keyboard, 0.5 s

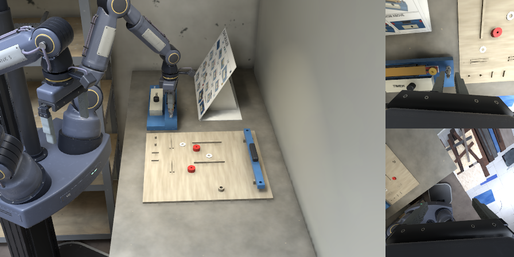R -292 618 919, 0 100 0, -45 0 -89, 110. L -86 1009 1663, 0 100 0, -11 0 -99, 24. Base. Camera 1138, 0 56 83, 100 0 0

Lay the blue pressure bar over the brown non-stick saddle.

L> d74 r42 s73 q18 z14
